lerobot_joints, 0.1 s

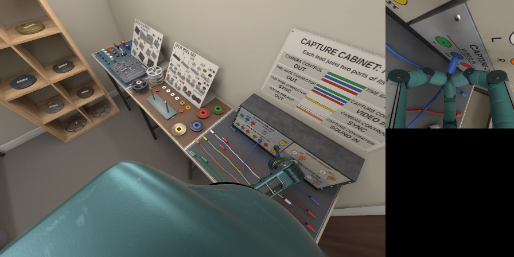R joints 18 13 100 17 -87 57, 563 -168 917, 57 -49 -66, -7 -83 56, 2, tips 0 -14 137, 9 5 135, -3 1 137. Torso joints 732. Base. Camera 80 48 1614, 40 37 -84, 68 -73 0
{"j1.pos": 18.1, "j2.pos": 12.8, "j3.pos": 99.5, "j4.pos": 17.5, "j5.pos": -87.2, "j6.pos": 56.5, "grip.pos": 1, "thumb_x.pos": 0.0, "thumb_y.pos": -14.2, "thumb_z.pos": 137.0, "index_x.pos": 9.3, "index_y.pos": 5.4, "index_z.pos": 135.3, "middle_x.pos": -2.5, "middle_y.pos": 1.4, "middle_z.pos": 136.8, "t1.pos": 732.1, "forward.pos": 0.0, "left.pos": 0.0, "turn_left.pos": 0.0}

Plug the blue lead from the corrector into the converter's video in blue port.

{"j1.pos": 18.0, "j2.pos": 13.1, "j3.pos": 99.2, "j4.pos": 17.5, "j5.pos": -86.9, "j6.pos": 56.4, "grip.pos": 0, "thumb_x.pos": 0.0, "thumb_y.pos": -7.3, "thumb_z.pos": 133.0, "index_x.pos": 3.3, "index_y.pos": 2.4, "index_z.pos": 131.4, "middle_x.pos": 6.5, "middle_y.pos": -3.6, "middle_z.pos": 129.8, "t1.pos": 732.2, "forward.pos": 0.0, "left.pos": 0.0, "turn_left.pos": 0.0}
